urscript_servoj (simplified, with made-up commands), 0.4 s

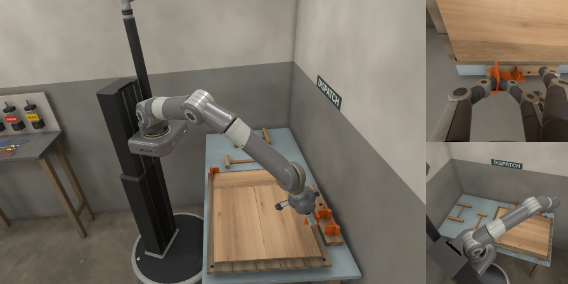R joints 29 66 19 64 -5 47 -152, 810 -148 175, 31 27 -91, -39 91 14, 0, tips 0 -12 175, 30 94 176, 0 9 177, -30 95 176. Torso joints 880. Base. Camera 772 -969 1041, -33 78 -53, 94 34 -9
servoj([0.4981, 1.1459, 0.3258, 1.1165, -0.0805, 0.8192, -2.6442])
rq_move(255)
set_thumb([0.000, -0.012, 0.175])
set_index([0.030, 0.094, 0.176])
set_middle([0.000, 0.009, 0.177])
set_ring([-0.030, 0.095, 0.176])
set_torso([0.880])
set_base([0.000, 0.000, 0.0000])

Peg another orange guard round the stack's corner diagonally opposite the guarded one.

servoj([0.5907, 1.2311, 0.3225, 0.9283, -0.1491, 1.0120, -2.7837])
rq_move(254)
set_thumb([0.000, 0.014, 0.160])
set_middle([0.000, -0.030, 0.151])
set_base([0.000, 0.000, 0.0001])
